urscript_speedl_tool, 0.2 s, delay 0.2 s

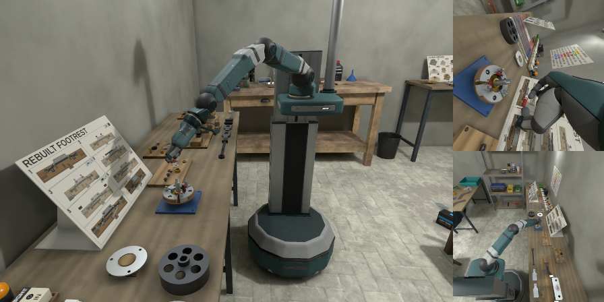R -205 370 812, -54 84 3, -24 -12 -96, 14, tips 17 27 107, 17 66 108, 6 45 63. Base. Camera 508, -2 39 92, 100 4 0

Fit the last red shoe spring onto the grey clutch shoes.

speedl(in_tool([0.011, 0.065, 0.023, -0.04, -0.13, -0.20]), a=5)
rq_move(255)
set_thumb([0.000, 0.000, 0.000])
set_index([0.000, 0.000, 0.000])
set_middle([0.000, 0.000, 0.000])
set_base([0.000, 0.000, 0.00])
